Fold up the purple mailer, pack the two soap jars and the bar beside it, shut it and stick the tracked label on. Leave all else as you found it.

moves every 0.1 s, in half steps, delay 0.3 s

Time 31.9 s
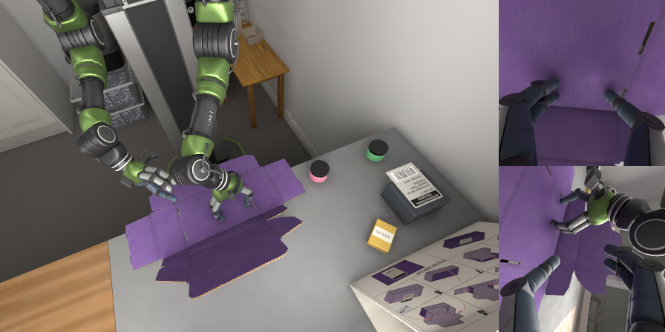C556 R428660344584529454528404492065t500458645i512541647m488541647e360593443 L469683334503599487592503540067t500542645i512459646m488459647e467594411

R479566595509500504500
R488584556 Lt500499502
R497580525
R500556506 Li500499501
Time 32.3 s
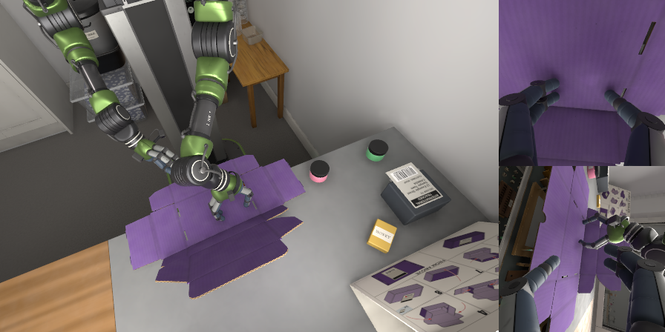C556 R423670367581533452529406483065t500458645i512541647m488541647e344586449 L469683334503599488592502540067t500543645i512459646m488459647e467594411

Lt500498501
hold
R503502499500500500500
Li500499502
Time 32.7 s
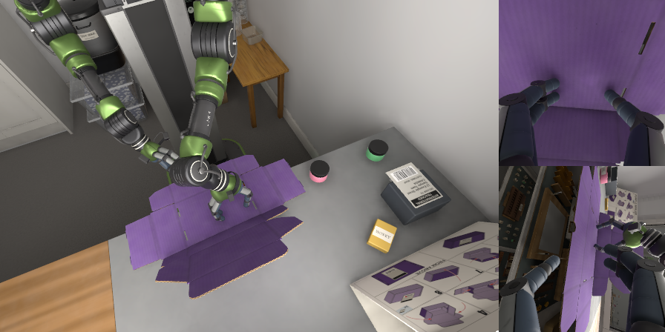C556 R422680370581534453529406483065t500458645i512541647m488541647e343588445 L469683334504599488592501540067t500543646i512460646m488459647e467594410

hold
R504500495 Lt500498501
R509502484 Li500498502
R514504469
R519500458 Lt500497501
